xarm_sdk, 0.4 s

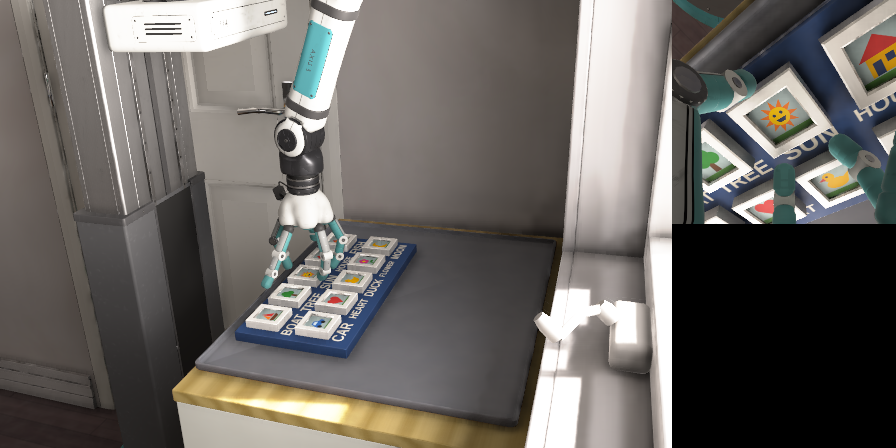R 289 -45 55, -1 0 -100, 100 -1 -1, 71, tips 0 -44 147, 108 -35 134, 26 35 147, -25 35 147, -107 -35 134. Camera 790 -1118 612, -35 86 -37, 93 36 -6
arm.set_servo_cartesian([289.0, -45.4, 55.2, -179.7, 0.0, 89.4])
arm.set_gripper_position(382)
arm.move_thumb(0.0, -43.6, 147.2)
arm.move_index(107.5, -35.0, 133.5)
arm.move_middle(25.8, 35.4, 146.9)
arm.move_ring(-25.2, 35.2, 146.8)
arm.move_little(-107.1, -34.8, 134.4)

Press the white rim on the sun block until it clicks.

arm.set_servo_cartesian([288.7, -45.5, 65.7, -179.7, 0.0, 89.4])
arm.set_gripper_position(378)
arm.move_thumb(0.0, -42.9, 147.2)
arm.move_index(112.4, -36.3, 129.8)
arm.move_middle(25.2, 34.8, 146.9)
arm.move_ring(-25.2, 34.6, 146.8)
arm.move_little(-112.1, -36.3, 129.9)
